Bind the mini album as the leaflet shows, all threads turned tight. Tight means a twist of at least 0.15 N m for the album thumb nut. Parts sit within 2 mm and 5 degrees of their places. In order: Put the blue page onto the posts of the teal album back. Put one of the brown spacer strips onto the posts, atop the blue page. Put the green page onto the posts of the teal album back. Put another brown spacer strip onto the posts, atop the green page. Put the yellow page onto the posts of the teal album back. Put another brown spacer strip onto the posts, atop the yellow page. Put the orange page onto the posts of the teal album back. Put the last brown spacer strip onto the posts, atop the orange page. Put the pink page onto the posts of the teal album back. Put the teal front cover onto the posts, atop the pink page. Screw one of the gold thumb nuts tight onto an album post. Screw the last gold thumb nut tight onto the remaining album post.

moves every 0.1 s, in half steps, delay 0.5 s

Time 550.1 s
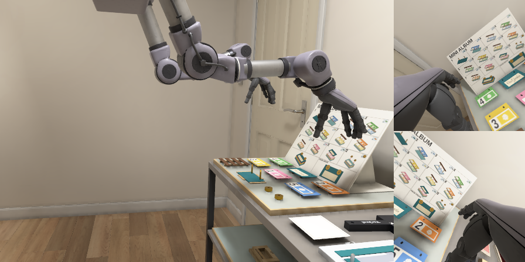C509 R599534474500600500598500522096t515488623i526605624m505606625r484606622l460602603e496485457 L564516580500600500402500478096t515512623i526395624m505394625r484394622l460398603e468490546

hold
B500501498
B498502493
B497504486
B495506479
B494508472
B492509465
B491511458
B489513452
B488516446
B487517441
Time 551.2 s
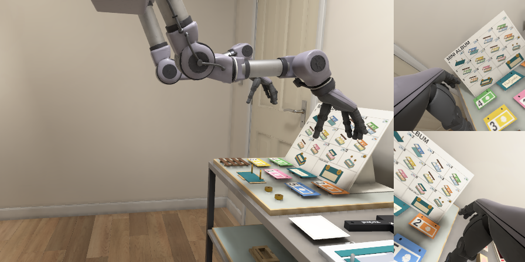C509 R597534470500600500598500518096t515488623i526605624m505606625r484606622l460602603e494485456 L566516576500600500402500482096t515512623i526395624m505394625r484394622l460398603e469490546

B486519434
B485520430
B485521426
B484522424
B483523419
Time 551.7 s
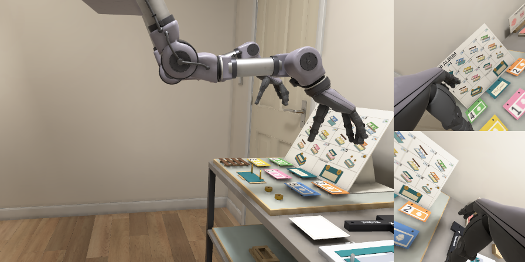C509 R586534448500600500600500501096t515488623i526605624m505606625r484606622l460602603e480485453 L573517559500600500400500499096t515512623i526395624m505394625r484394622l460398603e474490546

B482524417
B482525415
B482525413
B482526412
B482525412
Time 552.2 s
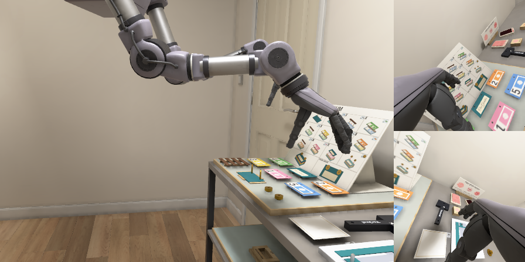C509 R562534421500600500597500474096t515488623i526605624m505606625r484606622l460602603e460485453 L579516531500600500403500526096t515512623i526395624m505394625r484394622l460398603e480490545

B482525413
B482525413
B482525415
B483524417
B483524418
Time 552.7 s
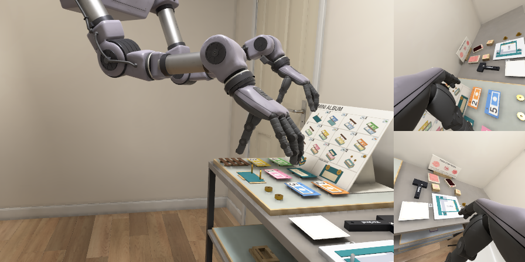C509 R530534400500600500586500448096t515488623i526605624m505606625r484606622l460602603e443485459 L577517501500600500414500552096t515512623i526395624m505394625r484394622l460398603e485490542

B484522422
B484521425
B485520430
B486519435
B488517441
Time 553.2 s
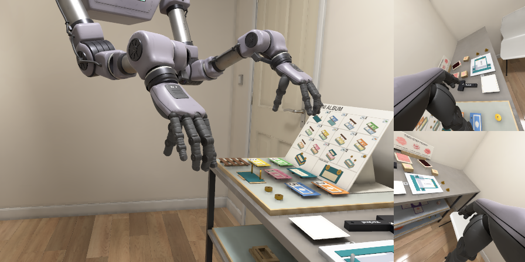C509 R489534389500600500565500424096t515488623i526605624m505606625r484606622l460602603e425485471 L565517470500600500435500576096t515512623i526395624m505394625r484394622l460398603e490490538

B489515447
B490513452
B491511459
B492510464
B493508471
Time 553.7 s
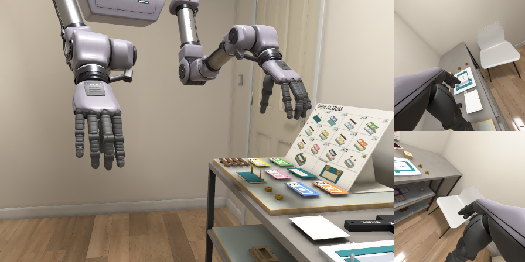C509 R450534390500600500541500409096t515488623i526605624m505606625r484606622l460602603e411485488 L546517446500600500459500591096t515512623i526395624m505394625r484394622l460398603e494490532

B495506479
B497504487
B499502493
hold
hold
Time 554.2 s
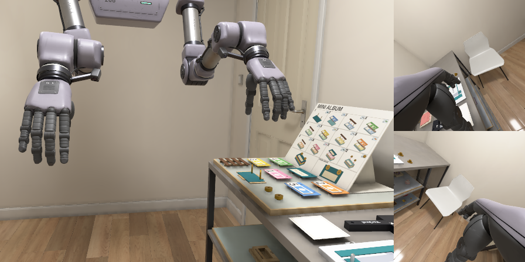C509 R431534394500600500528500404096t515488623i526605624m505606625r484606622l460602603e407485496 L534517436500600500472500596096t515512623i526395624m505394625r484394622l460398603e495490529

hold
hold
hold
R500502500 L500502500
R500512500e500512500 L500512500e500512500
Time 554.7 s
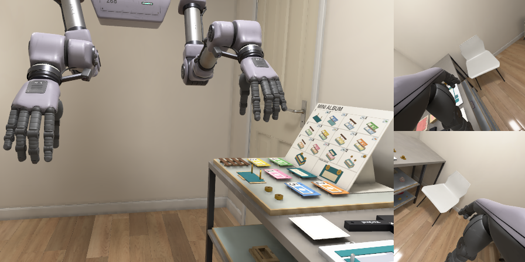C509 R425534396500600500523500403096t515488623i526605624m505606625r484606622l460602603e406485499 L530516433500600500477500597096t515512623i526395624m505394625r484394622l460398603e495490528

R500528500e500528500 L500528500e500528500
R499536502e500538500 L499536502e500536500
R500528500e500532500 L500528500e500532500
R500512500 L500512500
hold
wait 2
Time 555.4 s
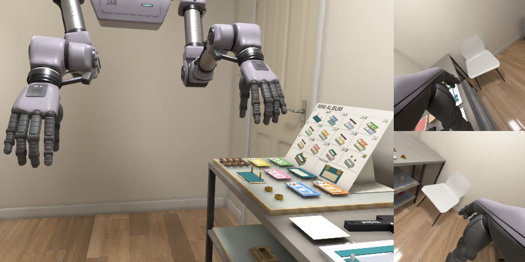C509 R425538396500600500523500403096t515488623i526605624m505606625r484606622l460602603e406489499 L530521433500600500477500597096t515512623i526395624m505394625r484394622l460398603e495495528

hold
hold
Lr500502500
Lr502520501l502508504
Lr504552487l508536505
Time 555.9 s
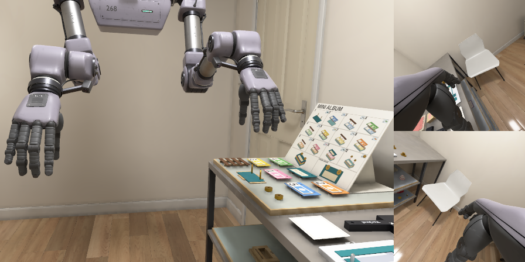C509 R425540396500600500523500403096t515488623i526605624m505606625r484606622l460602603e406491499 L530523433500600500477500597096t515512623i526395624m505394625r484394622l460398603e495497528

Lr505562457l512560485
Lr503542447l510553458
Lr500514460l505527455
hold
Lr500500495l500499490
L502502501500498500500t500499501i500501501m500502500r500500498l500499495
L510506510500486500500t500495501i500505501m500505500
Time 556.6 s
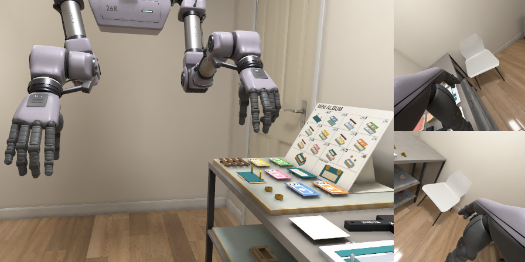C509 R425540396500600500523500403096t515488623i526605624m505606625r484606622l460602603e406491499 L530523433500600500477500597096t515512623i526395624m505394625r489456594l471449600e495497528

L521514522500474500500t500492501i499508501m500508500l500500499
R500500500 L533522535500466500500t500490501i499509500m500510500
L543528546500466500500t500490501i500505499m500511500
L549532553498464499500t500495500i500503498m500505500
L552534556500464497500t500495500i500500499m500505500
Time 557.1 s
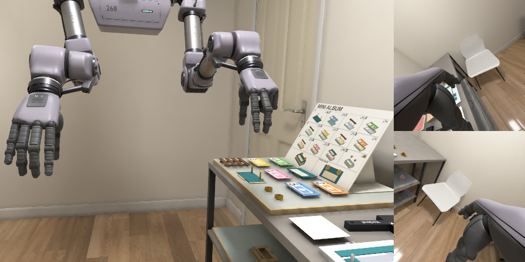C509 R425540396500600500523500403096t515488623i526605624m505606625r484606622l460602603e406491499 L531523434500600500473500596096t515510623i526398625m505396625r489460566l473462560e495497528

L551534555501466498500t500496500i500503500m500504500
L549532553500466500500t500498500i500501500m500502500
L552534556500466500500t500488500i500506500m500506499r500500498l500500498
L552536556500466500500t500499500i500501500m500501500r500499500l500499500
L552534556501464498500t500497500i500501500m500502500
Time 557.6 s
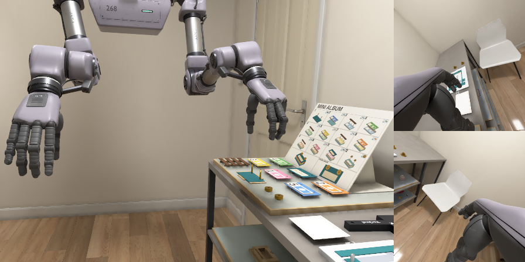C509 R425540396500600500523500403096t515488623i526605624m505606625r484606622l460602603e406491499 L540530444500600499447501585076t515499625i525408626m505408625r489460566l473463560e497499537

L551534555501464498500t500505500m500498501r500500501l500500501
L552534556501466498500t500503500m500499500
L552534556498466499500
L551534555498466499500
L551534555500466500500
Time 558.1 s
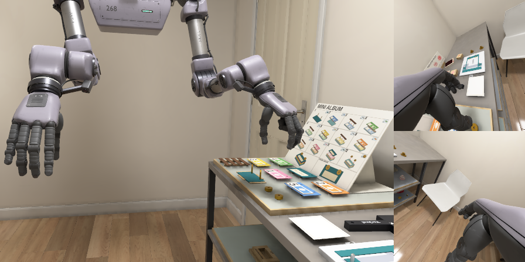C509 R425540396500600500523500403096t515488623i526605624m505606625r484606622l460602603e406491499 L554539458500600500424500565064t515491625i524412626m505413625r489460565l473462559e504500548

L551534555501466498500
L551536555501466498500
L546544551500466500500
L543550546500464500500
L533556535501464498500
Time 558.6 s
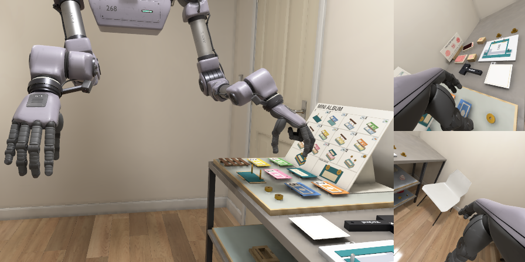C509 R425540396500600500523500403096t515488623i526605624m505606625r484606622l460602603e406491499 L568548472501600499408501538068t515495625i524411626m505412625r489460566l473462560e511499557

L521556522501466498500
L510554510500466500500
L503542503500468500500
L500528500501476498500
L497518500501484498500
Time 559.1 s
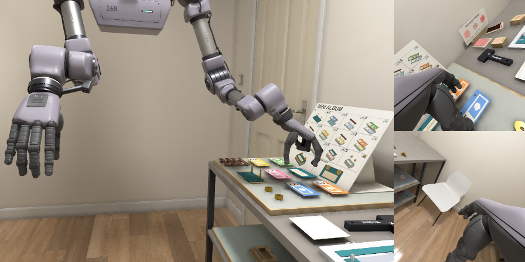C509 R425540396500600500523500403096t515488623i526605624m505606625r484606622l460602603e406491499 L580559485501600500400501507068t515495625i524411626m505412625r489460566l473462560e517497560

L499508502500492500500
hold
hold
hold
hold
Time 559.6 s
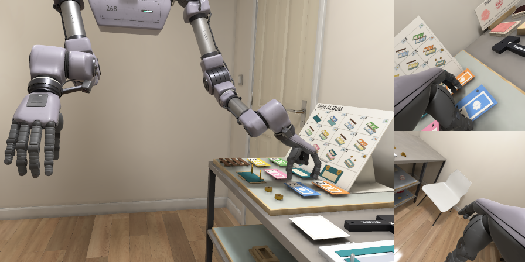C509 R425540396500600500523500403096t515488623i526605624m505606625r484606622l460602603e406491499 L582570487501600501402501481068t515495625i524411626m505412625r489460566l473462560e516497549

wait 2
L501510498
L501522496
L501526493
L502526494
L503522497
L500520500
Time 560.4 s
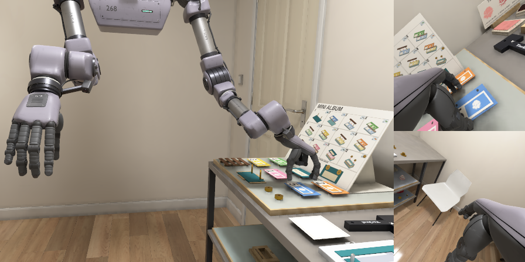C509 R425540396500600500523500403096t515488623i526605624m505606625r484606622l460602603e406491499 L582571487501600500402501479068t515495625i524411626m505412625r489460566l473462560e515497548

L500516500
L501512498
hold
hold
L499500502
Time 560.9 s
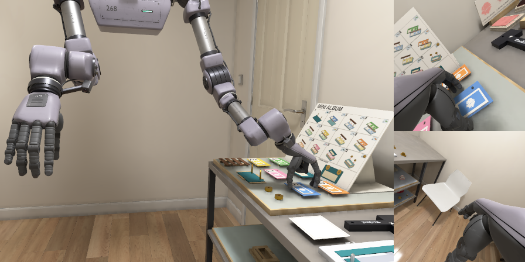C509 R425540396500600500523500403096t515488623i526605624m505606625r484606622l460602603e406491499 L583578486501600500402501479068t515495625i524411626m505412625r489460566l473462560e515496542

hold
Lt500499500m500502500
Lt500496500i500504500m500505500
Lt500493500i499507500m500508500
Lt500490500i499510500m500505500
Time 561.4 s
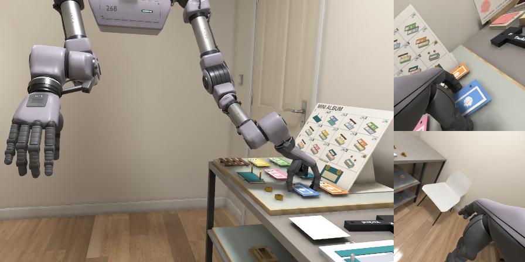C509 R425540396500600500523500403096t515488623i526605624m505606625r484606622l460602603e406491499 L583579486501600500402501479068t515495625i524411626m505412625r489460566l473462560e515496541

Lt500497500i500504500m500505500
Lt500501500i500499500m500501500
Lt500496500i500501500m500503500r500500499l500500499
Lt500492499i500502499r500500497l500500497
Li500503499
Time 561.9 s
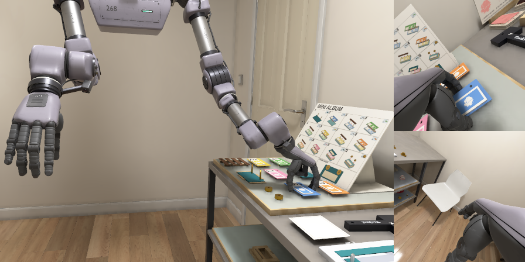C509 R425540396500600500523500403096t515488623i526605624m505606625r484606622l460602603e406491499 L583579486501600500402501479059t515490625i524416626m505417625r489460566l473462560e515496541

Li500504499m500504499r500500497
Lt501493500m500505499r500500497l500500498
Li500504500l500500498
Lr500500497l500500498
Ll500500498
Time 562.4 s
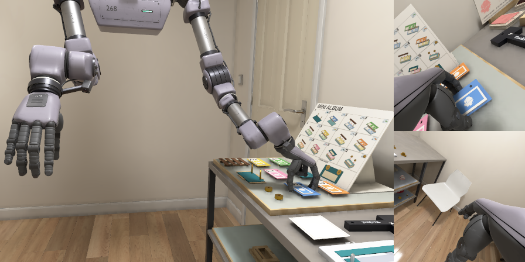C509 R425540396500600500523500403096t515488623i526605624m505606625r484606622l460602603e406491499 L583579486501600500402501479057t515489624i524418625m505418626r489460564l473462558e515496541

L500490500
L500478500r500499498l500499498
L497456503
L490442510
L465450536
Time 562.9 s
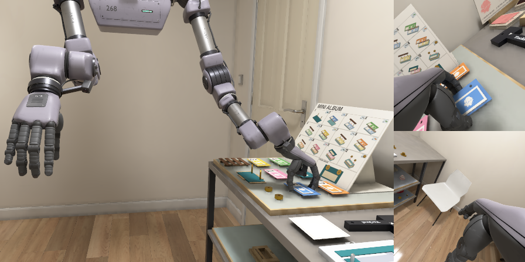C509 R425540396500600500523500403096t515488623i526605624m505606625r484606622l460602603e406491499 L583579486501600500402501479056t515490624i524418625m505419625r489460559l473462554e515496541

L439468561
L421486577
L420496579
L418502580
L421502580
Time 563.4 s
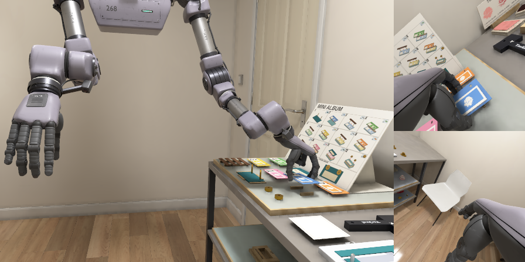C509 R425540396500600500523500403096t515488623i526605624m505606625r484606622l460602603e406491499 L580568489501600500402501479056t515490624i524418625m505419625r488459558l473461552e514498552

L428502572500498500500
L435504563
L451510547500500500500
L464514535
L481516520
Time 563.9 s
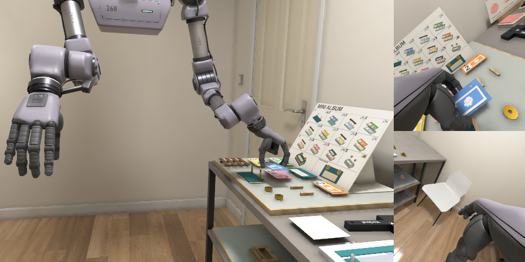C509 R425540396500600500523500403096t515488623i526605624m505606625r484606622l460602603e406491499 L560566510501600500402501479056t515490624i524418625m505419625r488459558l473461552e502498577

L492514509
hold
hold
hold
hold
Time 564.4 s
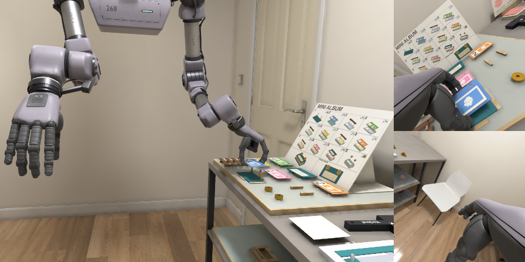C509 R425540396500600500523500403096t515488623i526605624m505606625r484606622l460602603e406491499 L548569522502600500402502478056t515490624i524418625m505419625r488459558l473461552e492496588

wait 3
L501504498
L501506498502502501500
L501506498502504501500
L500506500
L499508502
L500510500
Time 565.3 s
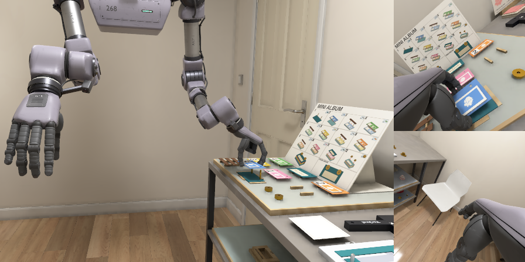C509 R425540396500600500523500403096t515488623i526605624m505606625r484606622l460602603e406491499 L548570522502600500402502478056t515490624i524418625m505419625r488459558l473461552e492496588

L500512500
L500512500
L500512500
L500514500
L500522500
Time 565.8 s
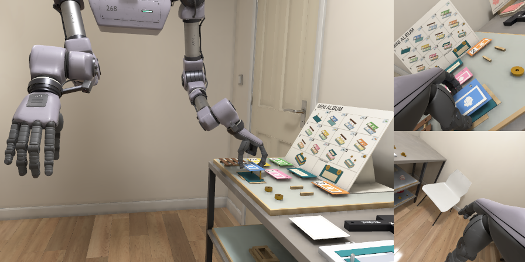C509 R425540396500600500523500403096t515488623i526605624m505606625r484606622l460602603e406491499 L548572522501600501402501480056t515490624i524418625m505419625r488459558l473461552e492496587

L500528500
L500522500
L500512500
L500506500
hold
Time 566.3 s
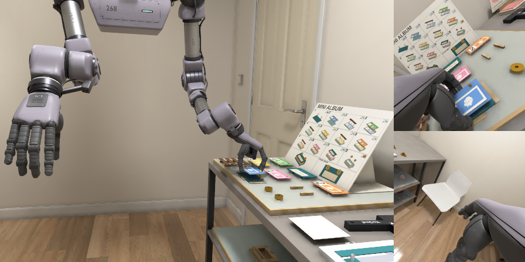C509 R425540396500600500523500403096t515488623i526605624m505606625r484606622l460602603e406491499 L548575522501600501402501480056t515490624i524418625m505419625r488459558l473461552e492497586

hold
hold
Lt500496500i500501500m500502500r500499500
Lt499500500i500501500m500501500r500500499
Lt500501500i500499500m500499500r500501500
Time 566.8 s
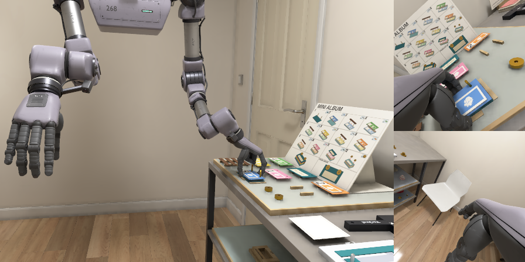C509 R425540396500600500523500403096t515488623i526605624m505606625r484606622l460602603e406491499 L548579522501600501402501480057t515490624i524418625m505419625r488459558l473461552e492497584

Lr500501500
Lt500501500i500498500m500498500
Li500498500m500498500
Lt500505500i500495500m500494500r500500501
Lm500492500r500500504l500501503
Lt500503500m500492500r500501506l500501505
Lm500496500r500501506
L500496500t500499500i500499500m500501500r500500504l500500504
L500492500r500500503
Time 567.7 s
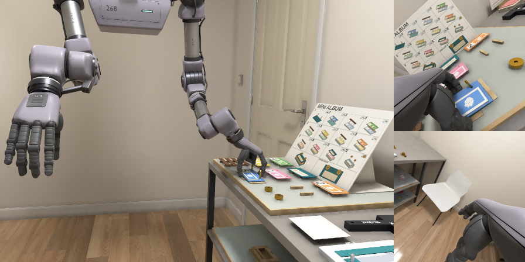C509 R425540396500600500523500403096t515488623i526605624m505606625r484606622l460602603e406491499 L548580522501600501402501480061t515492625i524416625m505417625r488459557l473461552e492497584

L500488500
L500484500r500500501l500500501
L502486501
hold
L500498500
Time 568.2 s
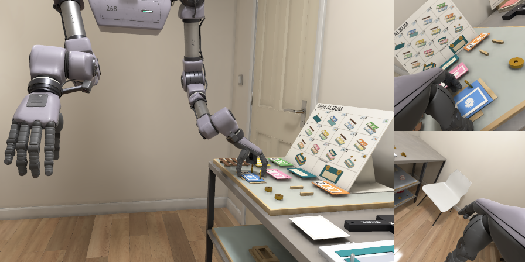C509 R425540396500600500523500403096t515488623i526605624m505606625r484606622l460602603e406491499 L548579522501600501402501480070t515496625i524412625m505409625r489460564l473462558e492497584

hold
hold
L500488500t500497500i500505500m500504500
L497476503t500494500i499508500m500507500
L492462516t500491500i499511500m500510500
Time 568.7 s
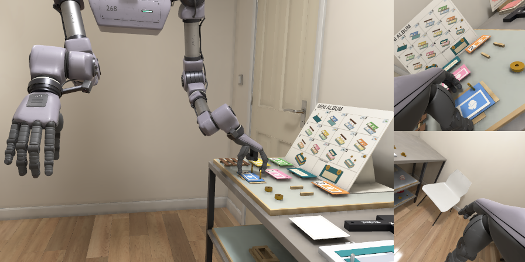C509 R425540396500600500523500403096t515488623i526605624m505606625r484606622l460602603e406491499 L548576522501600501402501480069t515495625i524412625m505411625r489460566l473462559e492497586

L481460536t500489500i499511500m500511500
L470474561t500489500i499511500m500511500
L460490581501500498500t500490500i499511500m500511500
L455500590t500490500i500504500m500511500
L453504588t500491500i500504500m500505500
L454504587498498499500t500496500i500503500m500504500
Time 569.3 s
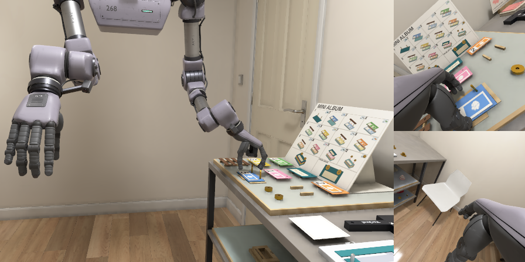C509 R425540396500600500523500403096t515488623i526605624m505606625r484606622l460602603e406491499 L547572523501600501402501480056t515490625i524420625m505418625r489460566l473462560e492496589

L454504587i500501500m500501500
L457504584t500496499i500502500m500504500r500500499l500500499
L462506575501500498500t500498500m500501500r500500501l500501500
L471512557t500497500m500501500r500499500l500500499
L477520541500498497500t500500501m500499500r500500501l500500501
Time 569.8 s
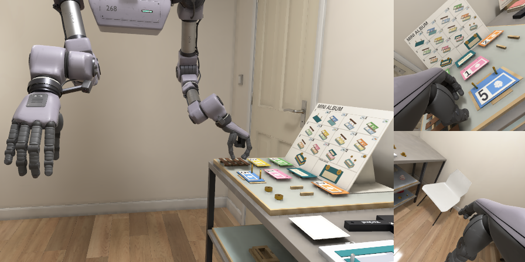C509 R425540396500600500523500403096t515488623i526605624m505606625r484606622l460602603e406491499 L538568543502600501402502480027t515474625i522432625m505434625r489460566l473462560e484486606

L488520521t500501500
L496516507t500501500
L500510500
L501504498
hold
